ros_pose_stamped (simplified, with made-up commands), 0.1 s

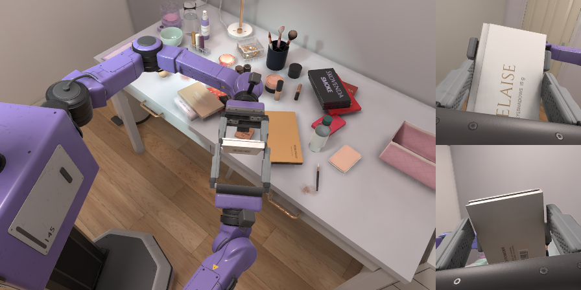R 522 143 367, -4 87 49, 100 5 0, 94. L 520 187 346, 4 -99 14, -100 -4 0, 86. Camera 524 -225 882, -9 59 -80, 99 15 0
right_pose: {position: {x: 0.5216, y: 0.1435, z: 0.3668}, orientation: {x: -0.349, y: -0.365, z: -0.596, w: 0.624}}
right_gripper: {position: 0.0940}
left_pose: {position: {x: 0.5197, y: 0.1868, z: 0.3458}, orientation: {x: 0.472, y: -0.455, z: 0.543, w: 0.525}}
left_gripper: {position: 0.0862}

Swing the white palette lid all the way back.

right_pose: {position: {x: 0.5217, y: 0.1436, z: 0.3666}, orientation: {x: -0.352, y: -0.363, z: -0.594, w: 0.626}}
right_gripper: {position: 0.0860}
left_pose: {position: {x: 0.5195, y: 0.1865, z: 0.3461}, orientation: {x: 0.472, y: -0.454, z: 0.544, w: 0.525}}
left_gripper: {position: 0.0788}
